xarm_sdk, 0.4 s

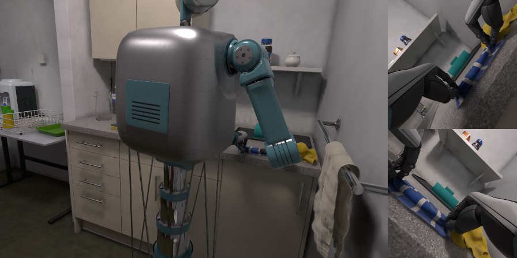R 493 -263 321, 59 16 -79, 76 20 61, 0, tips 14 38 124, 21 47 125, 4 48 125. L 451 -95 319, 60 11 -79, -80 13 -59, 0, tips 18 -46 122, 21 -58 126, 3 -45 121. Base. Camera -694 -509 706, 82 52 -25, 54 -84 5
right.set_servo_cartesian([493.2, -263.4, 320.7, 142.2, -0.3, 105.0])
right.set_gripper_position(0)
right.move_thumb(13.8, 38.2, 124.3)
right.move_index(21.3, 47.3, 124.7)
right.move_middle(3.6, 47.8, 125.5)
left.set_servo_cartesian([451.4, -95.4, 319.5, -143.2, 9.6, -92.4])
left.set_gripper_position(0)
left.move_thumb(17.8, -46.1, 122.1)
left.move_index(21.4, -58.4, 126.1)
left.move_middle(3.3, -44.8, 120.9)
base.move(0.0, 0.0, 0.0)

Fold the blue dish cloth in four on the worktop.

right.set_servo_cartesian([492.8, -263.9, 321.7, 142.2, -0.3, 105.1])
right.move_thumb(18.8, 64.2, 112.3)
right.move_index(19.3, 35.3, 117.7)
right.move_middle(4.6, 44.8, 121.5)
left.set_servo_cartesian([450.1, -94.8, 320.7, -143.3, 9.6, -92.4])
left.move_thumb(18.8, -64.1, 112.1)
left.move_index(19.4, -39.3, 117.0)
left.move_middle(4.3, -48.8, 120.9)
base.move(0.0, -0.1, 0.0)
